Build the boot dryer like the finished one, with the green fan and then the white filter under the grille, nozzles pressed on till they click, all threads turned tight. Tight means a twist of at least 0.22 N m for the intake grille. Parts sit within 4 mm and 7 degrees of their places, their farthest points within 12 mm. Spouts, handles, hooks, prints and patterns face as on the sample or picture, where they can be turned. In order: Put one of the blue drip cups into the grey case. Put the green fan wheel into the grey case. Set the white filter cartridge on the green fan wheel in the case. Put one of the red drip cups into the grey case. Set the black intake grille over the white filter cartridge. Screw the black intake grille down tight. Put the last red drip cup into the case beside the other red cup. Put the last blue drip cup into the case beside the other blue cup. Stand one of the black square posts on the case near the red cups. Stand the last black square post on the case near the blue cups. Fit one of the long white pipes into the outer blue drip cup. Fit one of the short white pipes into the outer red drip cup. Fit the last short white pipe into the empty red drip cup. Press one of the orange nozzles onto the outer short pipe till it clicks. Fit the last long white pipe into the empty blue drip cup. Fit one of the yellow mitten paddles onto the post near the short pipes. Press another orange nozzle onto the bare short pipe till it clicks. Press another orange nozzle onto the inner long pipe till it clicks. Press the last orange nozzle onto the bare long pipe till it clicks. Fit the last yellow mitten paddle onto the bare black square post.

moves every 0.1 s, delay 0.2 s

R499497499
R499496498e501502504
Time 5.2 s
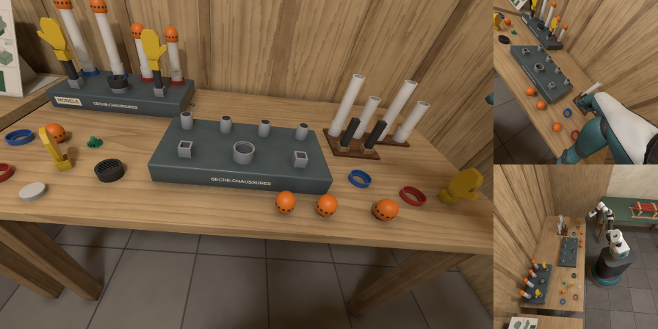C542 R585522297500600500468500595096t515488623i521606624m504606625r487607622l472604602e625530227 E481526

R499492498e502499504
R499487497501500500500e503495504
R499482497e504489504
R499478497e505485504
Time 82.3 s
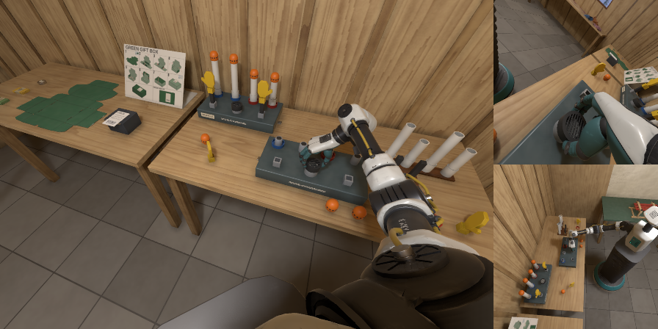C549 R565655385500600500400500508052t515512625i524580626m506580625r490543556l478542551e578600309 E475548

R499502499500479499500
R499502498500480500500
R498500497500486500500
hold
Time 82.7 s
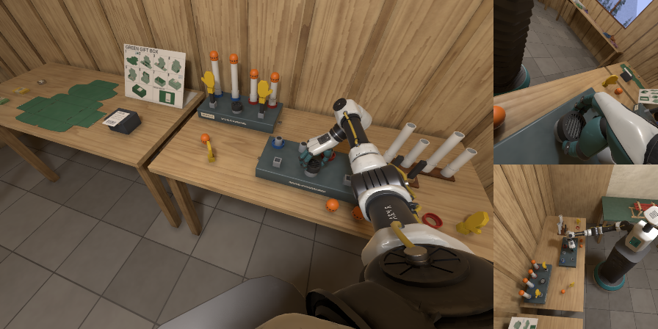C549 R565656385500600500402500481052t516512625i524580626m506580625r490543556l478542551e567595319 E475548

R499498497
hold
hold
hold
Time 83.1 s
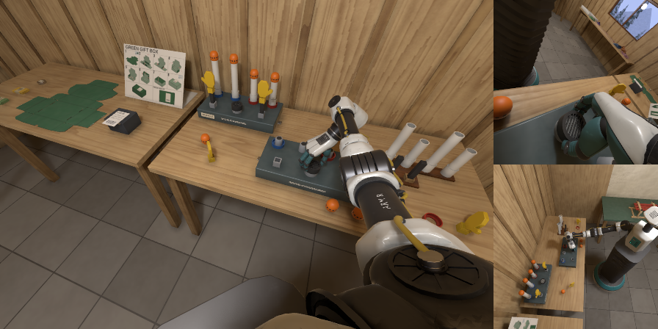C549 R565657385500600500404500472052t517512625i524580626m506580625r490543556l478542551e564592321 E475548

hold
R498498496
R498498495t499518497
hold
hold
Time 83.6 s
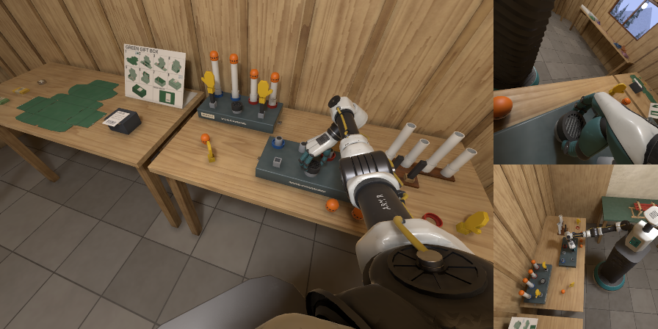C549 R565657385500600500404500472052t516512625i524579626m506579625r490543556l478542551e565594320 E475548

Rt499519498i499492499m501493499
hold
R500498497500506500500t499521498i499491499
R500498497500517500500
R500498497500527500500
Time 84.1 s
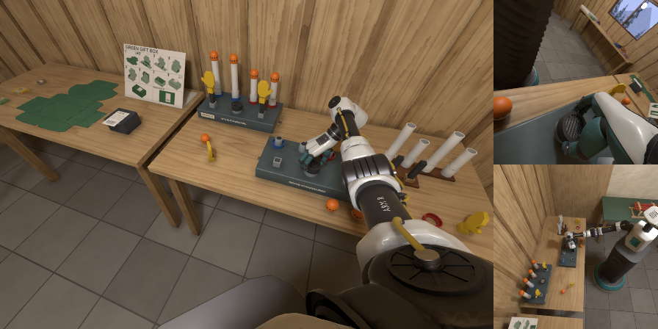C549 R564657384500600500403500474053t515511624i523579625m507579625r490543556l478542551e566595319 E475548

R499499497501531500500t501520497m500491498
R500499498500536500500
R500499499500543500500t504520497
R500499499500548500500
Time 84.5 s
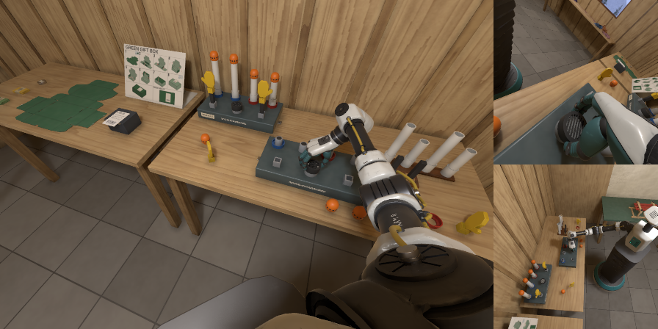C549 R565657384501600500401501511052t512512624i524579626m507580626r490543556l478542551e580602306 E475548

R499499498501547500500
R499499498501545500500
R499499498500543500500t505519498
R499499498500542501500
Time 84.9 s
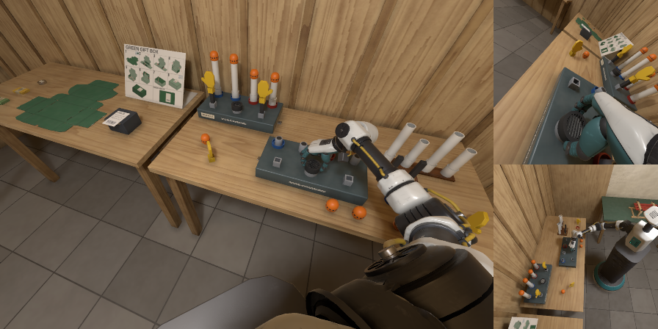C549 R564657385501600500424501565052t513513624i524580626m507581625r490543556l478542551e594601291 E475548

R499499498501542500500
R499499498501543500500
R499499498500548500500
R500499498500552500500i498489498m499489497
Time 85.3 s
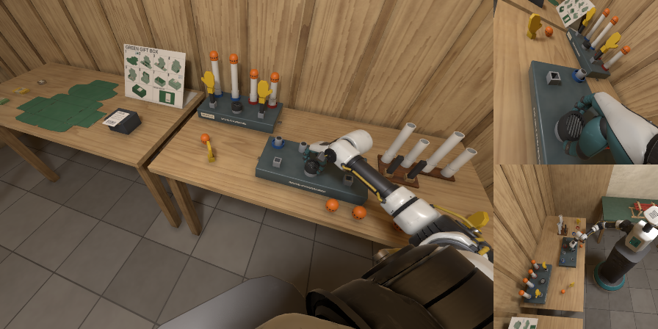C549 R564657384500600500468500595052t514513625i524580626m507581626r490543556l478542551e595606284 E475548

R500499498500557500500
R500499498500561499500
R500499498500563499500
R500499498500564499500
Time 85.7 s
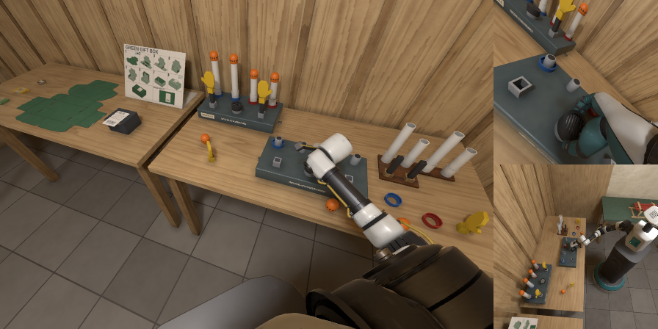C549 R565657384499600500537500593052t517513625i523581625m506581625r490543556l478542551e578620284 E475548

R500499498500564499500t499518497i499488499m500489498
R500499498499564499500
R499499498499563499500
R499498497499561499500
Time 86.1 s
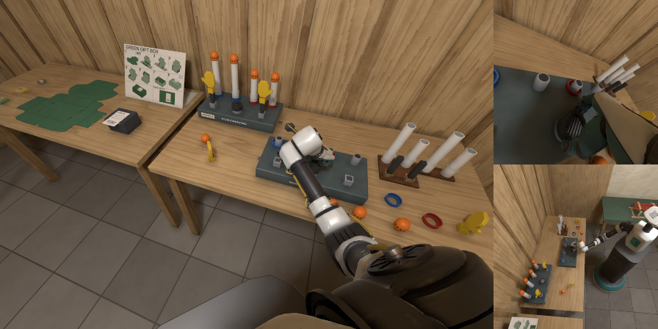C549 R565657385499600500593501536052t518512625i523580625m507580625r490543556l478542551e554623296 E475548

R499498497500544499500
R499498497500522499500
Rt498519497m500491498
hold
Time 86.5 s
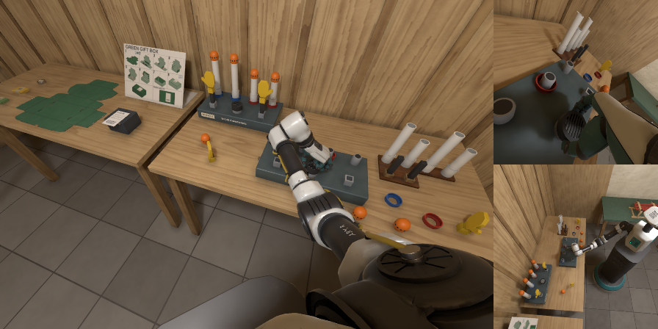C549 R565657384500600500597500477052t517512625i524580625m507580625r490543556l478542551e543615308 E475548

R500498497500500500500
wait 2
R499498498
hold
Rt497520497i499490499
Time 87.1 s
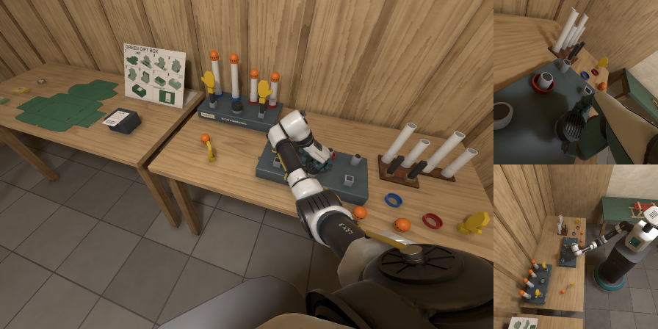C549 R565657384500600500597500476052t517512624i524580625m507580625r490543556l478542551e543615309 E475548

hold
R499498498500500500500t498514498i499493499m500494499
Rt499504500i499498500m500498500
R499498497500500500500t500499500i500501500m500501500
Rt500497500i500503500m500503500
R499499498500493501500t500496500i500504500m500504500
R500499500501475501500
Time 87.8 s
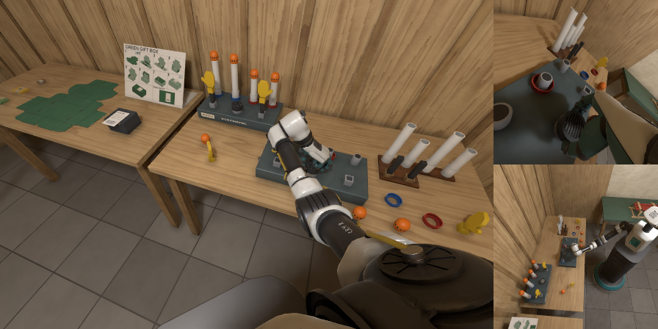C549 R565657384501600500597499475056t517510625i524581625m507581625r490543556l478542551e543614309 E475548

R501499500501457500500t500499500
R501498499501446500500t499500500r500499504l500500502
R500497499500443500500t499501500m499500500l500499503
R499497499500443500500t498501500r501497504l500499503
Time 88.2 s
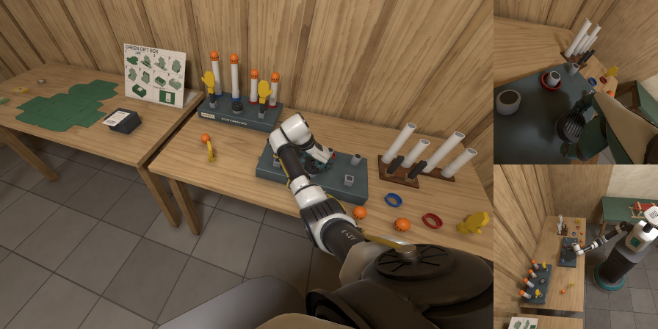C549 R565657384500600500599500511062t517507624i524585625m507584625r490543556l478542551e551622299 E475548

R499498499500443499500r500499505l501498506
R499498499501443500500r500499505
R499498499501443500500r500500504
R499498499500443501500
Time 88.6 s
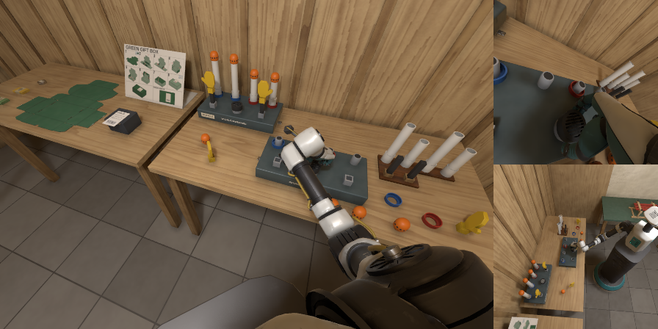C549 R565657384501600499566500575061t515508624i524585625m506585625r490540563l478540557e570623287 E475548

R498498499500444501500r500500501l500500501
R499498500500448501500
R499498500500452501500
R499498500500455501500
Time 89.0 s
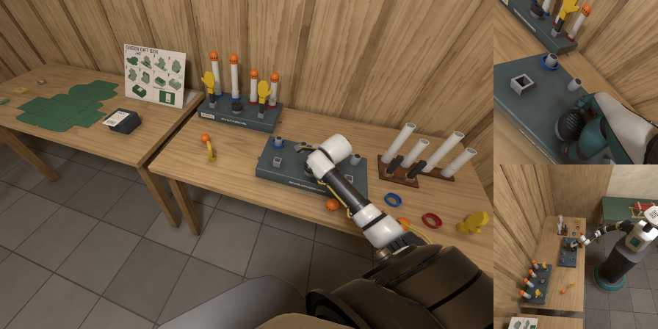C549 R565657384501600500498500600062t515508624i524585625m506585625r490540566l478539559e591611283 E475548

R499497500500458501500
R500497500500459501500
R500498500500459500500
R500498500500457500500
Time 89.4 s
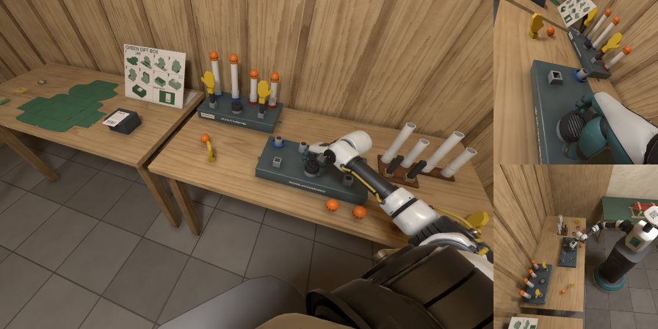C549 R564657384501600500443500582061t515508624i524585625m506585625r490540566l478539560e596602288 E475548

R499498499500455500500
R499497500500452500500
R498498499500452500500
R497498499500459500500
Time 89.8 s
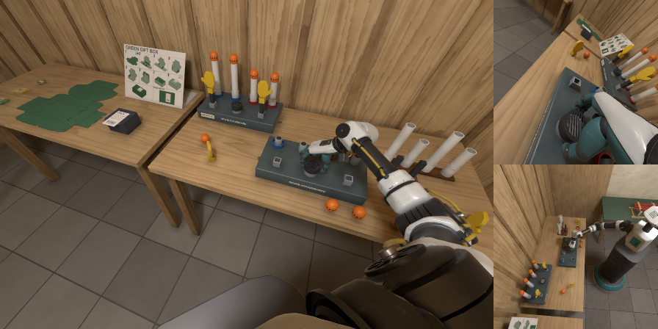C549 R565657384501600500408501540061t515508624i524585626m506585625r490540566l478539560e586602300 E475548

R498498498500469500500
R499498498500476499500
R500498497500479499500
R500498498500480499500
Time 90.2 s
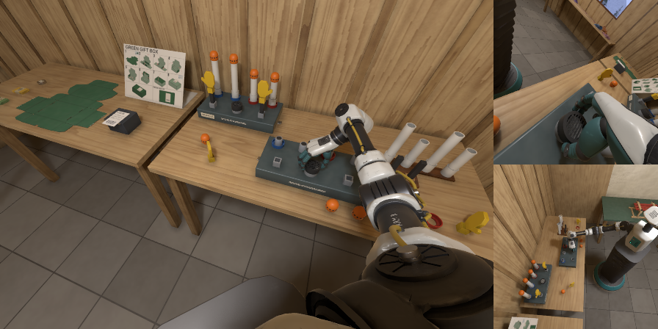C549 R565657384500600500400500491061t515508624i524585625m506585625r490540566l478539560e572599314 E475548

R499497497500484500500
R498497497500490500500
hold
hold
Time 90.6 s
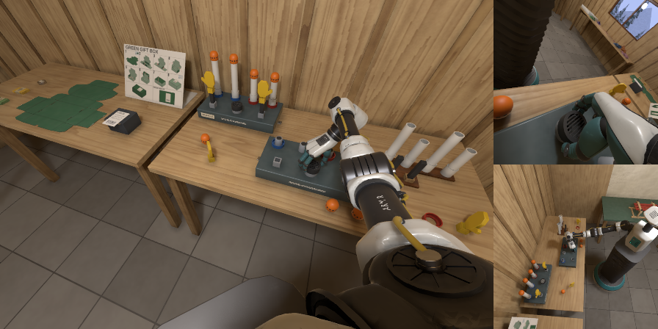C549 R565657384499600500405499468061t515508624i524585626m506585625r490540566l478539560e563591323 E475548

hold
hold
hold
R499497497500502500500t500505500i500495500m500495500
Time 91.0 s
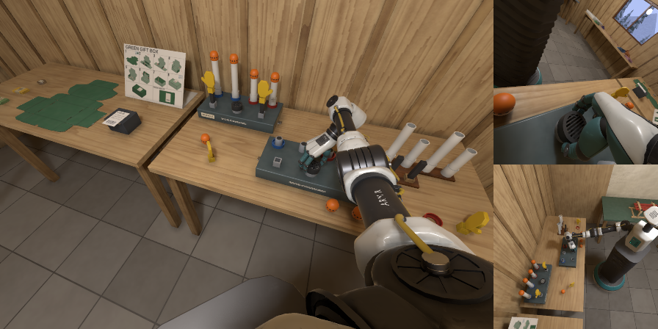C549 R565657384500600500406500466061t515508624i524585626m506585625r490540566l478539560e562590323 E475548

R499497497500503500500
R499497496500504500500i500495500m500495500
R499498497500506499500t500499500i500499500m500499500
R499498497500513499500t501507500i499497500m500497499l501500499
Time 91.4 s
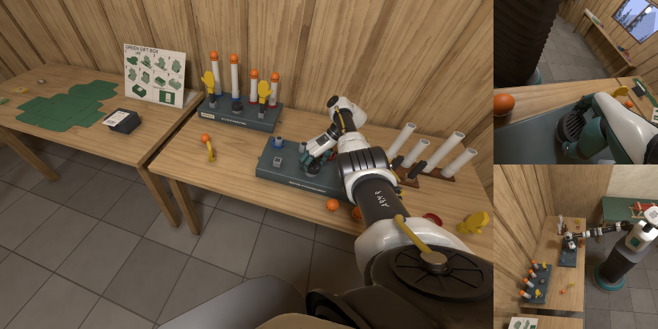C549 R565657384500600500405500469055t515511625i524581626m506581626r490540566l478539560e564592321 E475548

R500498497500522500500t502514498i499494499m500494498r500500497l501500497
R500498497501527500500t502520497i499491499m500491498
R500497497501529501500r500500497
R500497498500535500500t503519498i499489499m500489498r500500497l501500498
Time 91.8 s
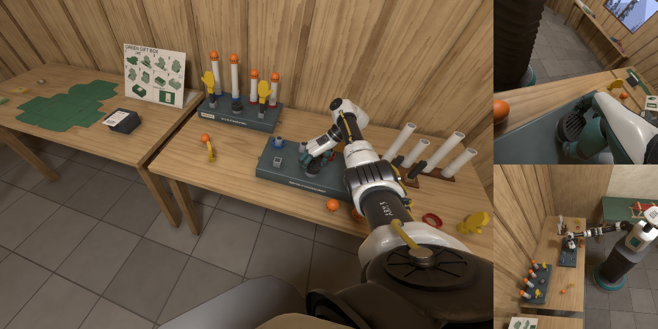C549 R565657384501600500401501488053t514512624i524580625m506580625r490540564l479539558e574600312 E475548

R500497498500543500500l501500498
R499497498500548500500t504518498r500500497l500500498
R499498497501547501500r500500497l500500498
R500498497501544501500
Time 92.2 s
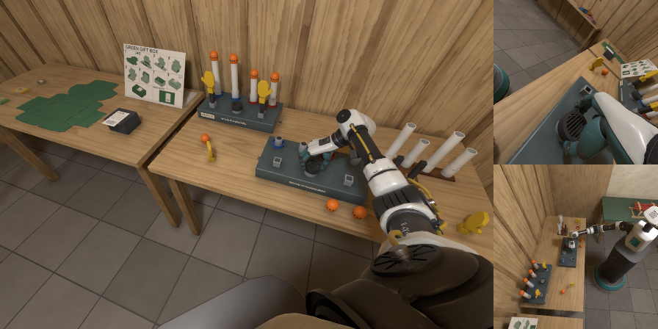C549 R565657384501600499406501535052t514513624i524580625m506581625r490540561l479539555e589602297 E475548

R500498498501542500500r500501497l500501498
R499497498501542500500
R499497498501542500500
R499498498501544500500t505518498r500501499l500501499
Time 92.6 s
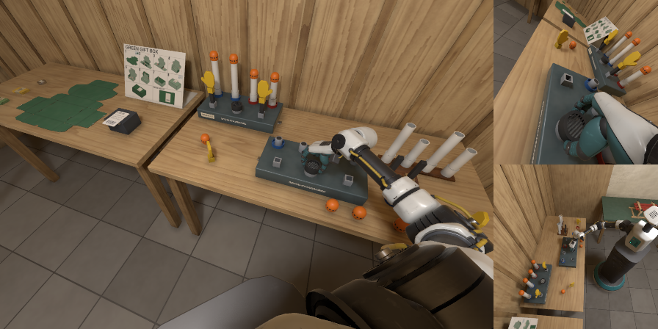C549 R564657384500600500440501580052t513513624i524581626m506581625r490540558l479540553e596603286 E475548

R499498498500548500500
R499498498500552500500
R500498498500557499500r499502499l500501499
R500498498500561499500
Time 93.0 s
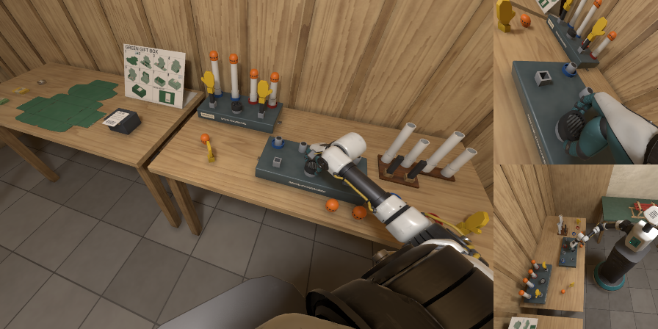C549 R564657384500600500494500600052t515514624i524581626m506581625r490541557l478541552e588613282 E475548

R499498498500563499500
R499498498500564499500t500517497i498487498
R499498498500563499500
R499498498499564499500
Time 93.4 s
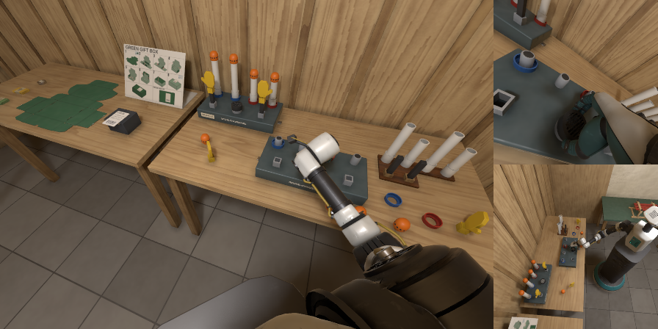C549 R565657384499600500565500576052t517514625i525582626m506581625r490543556l478542551e564624289 E475548

R499498498499564499500
R499497497499561499500
R499497497499542499500t499519497i499489499m500491498
R499497497499520499500
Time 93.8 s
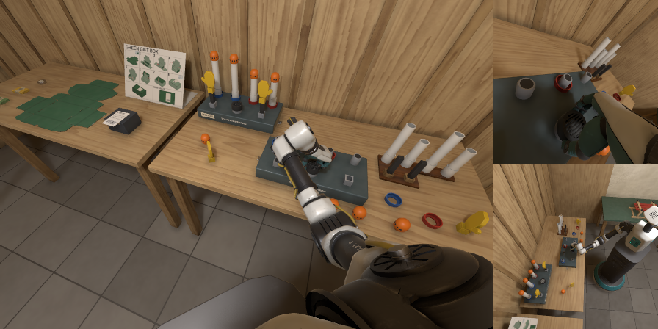C549 R565658384499600501600501504052t517512624i524580625m506579625r490543556l478542551e546618305 E475548

hold
R499497497500501500500
hold
hold
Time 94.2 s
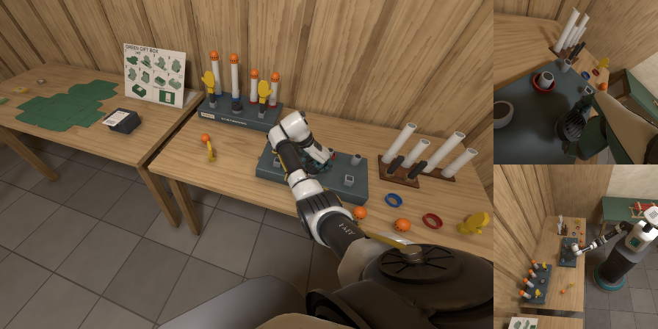C549 R565658384500600500597500476052t517512624i525580625m507579625r490543556l478542551e543615309 E475548

R499498498
Rt498519497i498490499
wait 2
R499497498500500500500t499513499i499493500m500494499
R499497497500501500500t500503500i500498500m500499500
R499497497500500500500t500498500i500501500m500501500
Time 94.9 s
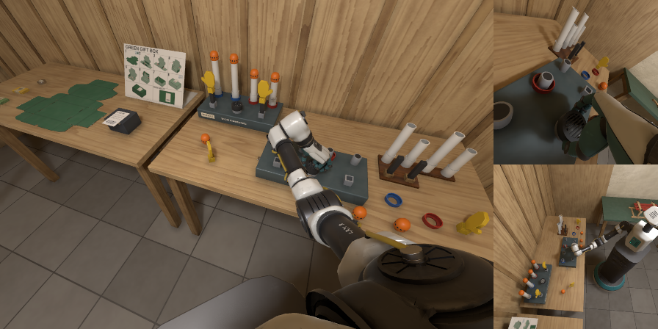C549 R565658384500600500597500476052t516512624i525580626m507580625r490543556l478542551e543615309 E475548

R499497498500495500500t500497500i500504500m500503500
R499498498500477500500t500496500i500504500m500504500
R500498499500459500500
R500499499500446500500t500499500i500501500m500502500r500499502l500499501
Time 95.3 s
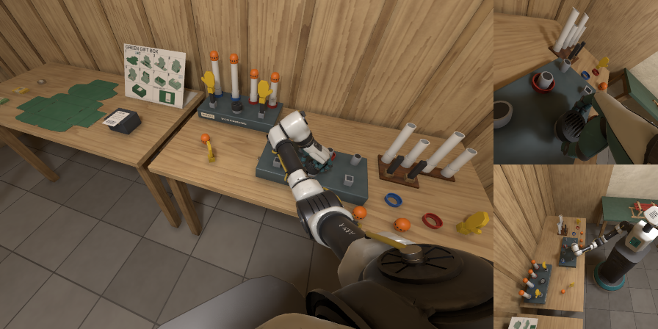C549 R565657384500600500599500484059t516509624i525584626m507583625r490543556l478542551e544616307 E475548

R501497499500443500500t499500500i499500500
R500498499500443500500t499501500r500498506l500499504
R499498499501443499500t499501500r500499504l501498506
R498498499501443500500t499501500
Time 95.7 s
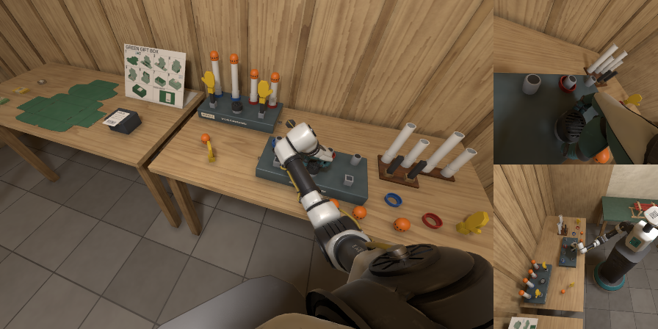C549 R565657384500600499585500552062t516508624i524585626m507584625r490541558l478541552e558624293 E475548

R498498499500443500500r500498503l501500503
R499498500500443501500m499500500r500498503l500500502
R499498500500443501500
R499498499500447501500r500500502
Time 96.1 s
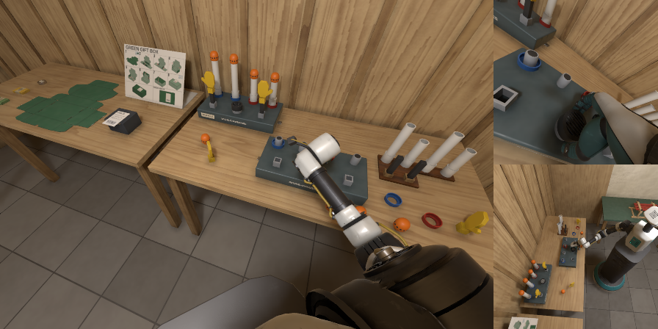C549 R565658384501600500527500596061t515508624i524585626m507585625r490539563l478540558e580619283 E475548

R499497499500451501500r500501501l501500501
R499498500500455501500r500501501
R500498500500457501500m501499500r500501501
R500498500500459501500
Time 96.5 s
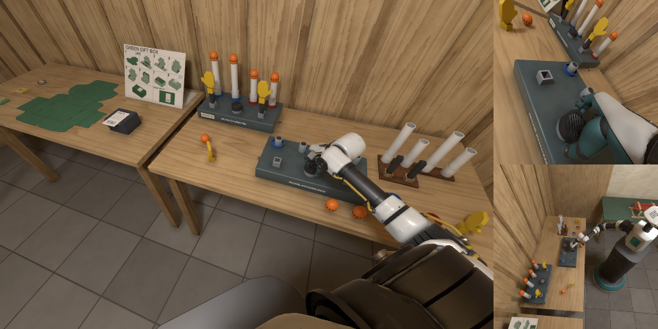C549 R564658384501600500463501593061t515509624i524585626m506586626r490540565l479540559e595606284 E475548

R501498500500459500500
R500497500500457500500
R499498500500456500500
R498498499500453500500
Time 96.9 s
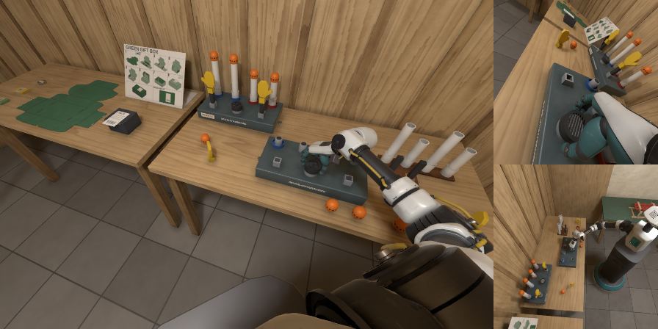C549 R565658384501600500420501560061t515509624i524585626m507585626r490540566l479540559e593601293 E475548

R498498499500451500500
R498497499500458500500
R498498498500468500500
R499499498500477500500
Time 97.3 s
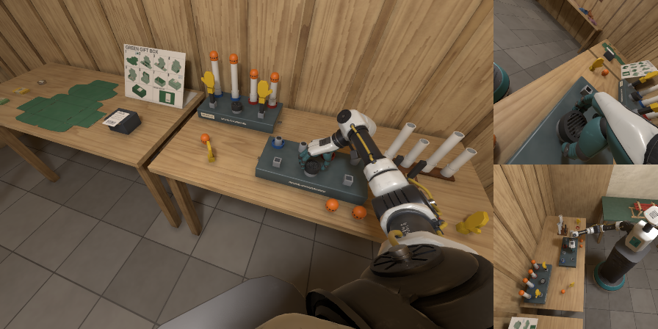C549 R565657384500600500400500505061t515509624i524585626m507585626r490540566l479540559e578601308 E475548

R500498498500480499500
R500497498500480499500
R499497497500482499500
R498497497500489500500
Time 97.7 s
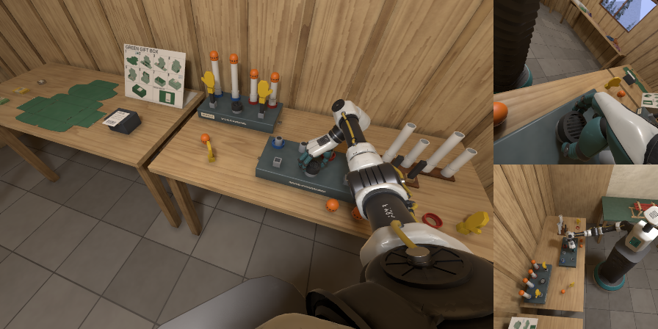C549 R565658384500600500403500476061t515509624i524585626m507585626r490540566l479540559e567595318 E475548

hold
hold
R500498496500500499500
hold
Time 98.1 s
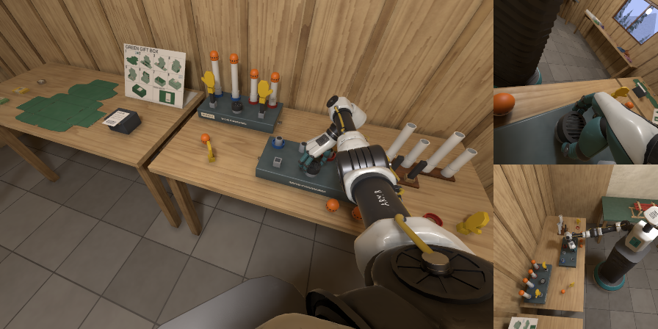C549 R565657384500600500406500467061t515509624i524585626m507585626r490540566l479540559e562590323 E475548

hold
R498497497500501500500t500503500i500497500m500496500
R498497497500503500500t500505500i500496500m500495500
R499497497500504500500i500496500m500495500
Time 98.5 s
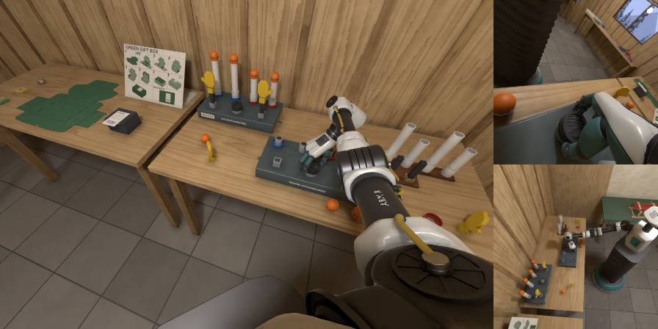C549 R565658384500600500406500467060t515509625i524584626m507584626r490540566l479540559e562590323 E475548

R500497497500506500500t500499500i500495500m500495500
R500497497500513500500i500495500m500499500
R500498497501522500500t500501500i499500500
R500498497501527500500t501509500i499497500m499496499r500500499l500500499
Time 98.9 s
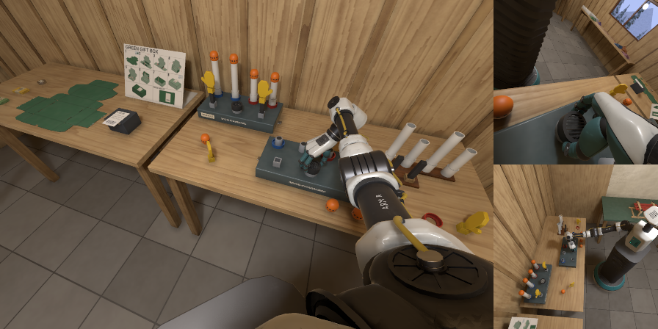C549 R565657384500600500403500475056t515509625i524579626m507580626r490540566l479540559e566595319 E475548

R500497498501529500500t501516499i499494499m499492498r500500497l500500497
R500498499500534500500t502519497i499491498m499489497
R500498499500542500500r500500497
R500498499501547500500t501518497i499489498m500488497r500500497l501501498
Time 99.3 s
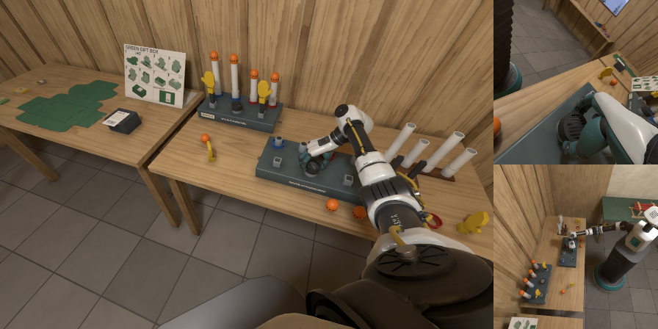C549 R565658384501600500401501512052t515513625i524579625m506581625r490540563l479540557e580602306 E475548

R500497498501547500500i499489499l501501498
R500497498501544501500r500500497l501501498
R500497499501543501500r500501497l500500498
R500497499501542500500
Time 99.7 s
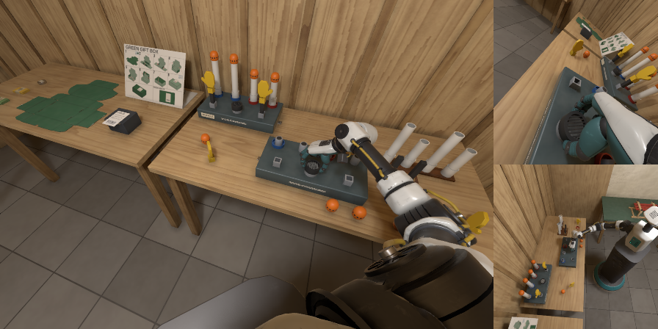C549 R564658384501600499424501565052t514513624i524579625m506581625r490540560l479541555e594602291 E475548

R500497499501542500500r500501498l500500498
R500497498501543500500
R500497498500548500500
R501497498500552499500t501517498r500501499l500501499
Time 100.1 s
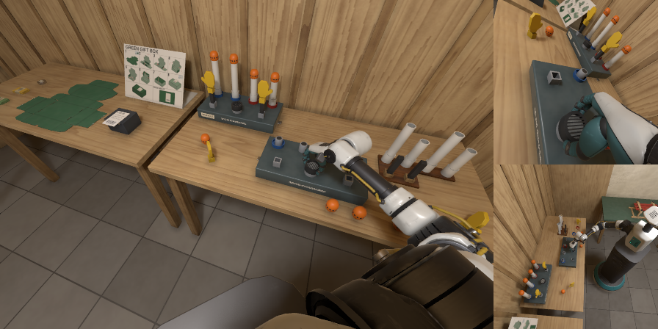C549 R564658384500600500469500595052t514513624i524580625m506581625r490541558l479541552e595606284 E475548

R501497498500557499500
R501497498500560499500
R501498497500563499500r499501499
R501498497500564499500
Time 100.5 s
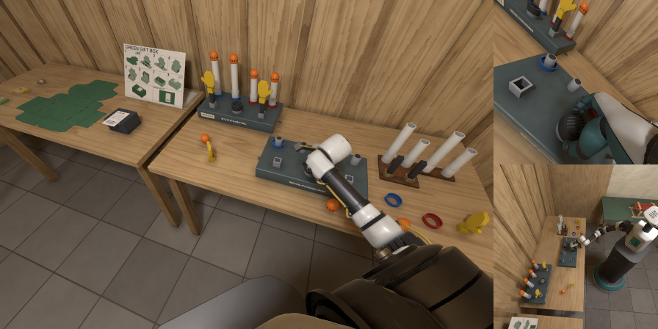C549 R564658384499600500537501593052t516514624i524580626m507581625r490542557l478542551e578620284 E475548

R500498496500564499500
R500497496499564499500
R500497496499564499500
R500497496498563499500t497517498
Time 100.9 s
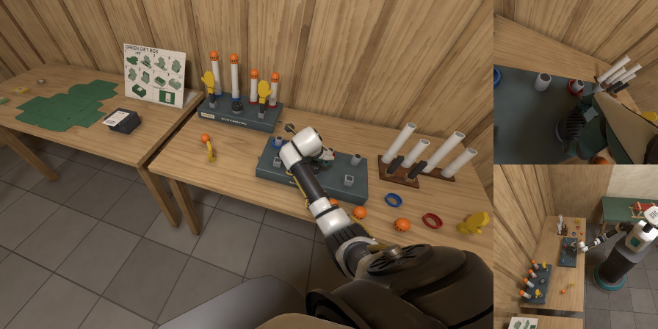C549 R565658384499600501593501537052t517513624i524580626m507581625r490542556l478542551e554623295 E475548

R499497496499545499500
R499497496499523499500
Rt496519497m500489498
hold
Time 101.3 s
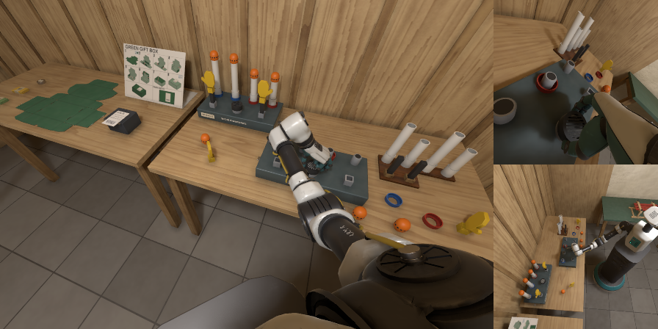C549 R565658384500600501597500478052t517512625i524579625m507580625r489542556l478542551e543615308 E475548

hold
R499498498500500500500
hold
hold
hold
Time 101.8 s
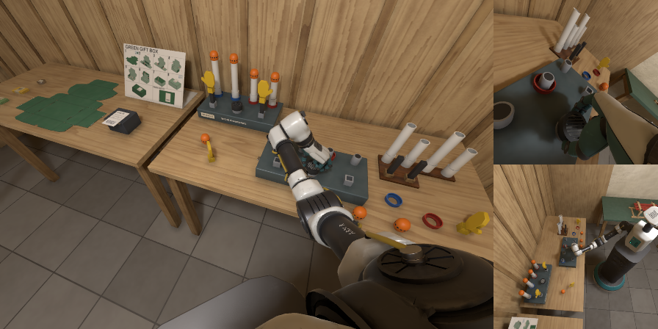C549 R565658384500600501597501477052t516512625i524579625m507580625r489542556l478542551e543615308 E475548

R500498499500500500500
hold
R499498498
hold
